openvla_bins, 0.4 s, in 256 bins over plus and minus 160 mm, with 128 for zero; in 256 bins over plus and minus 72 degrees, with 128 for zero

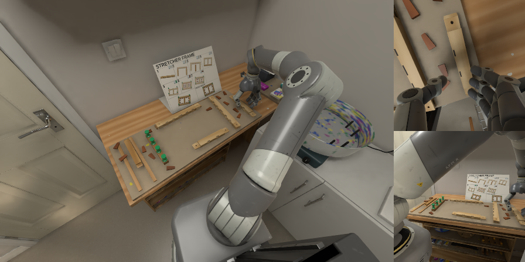R 292 -171 927, 4 62 78, 97 -20 11, 49, tips 0 -40 176, 30 33 178, 0 33 178, -30 32 178. Camera 692, 0 -63 -78

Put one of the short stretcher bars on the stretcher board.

131 125 132 129 121 120 78 128 129 128 128 129 128 128 129 128 128 129 128
